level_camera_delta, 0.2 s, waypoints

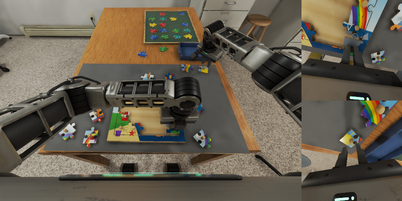R 304 452 534, 27 94 22, -63 0 78, 26. L 86 444 173, 0 100 0, 100 0 3, 10. Base. Head 0 57. Camera 514, 0 84 54, 100 0 0

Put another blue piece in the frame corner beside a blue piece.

R499508500500500499500 L501510500500500500490 B500500500
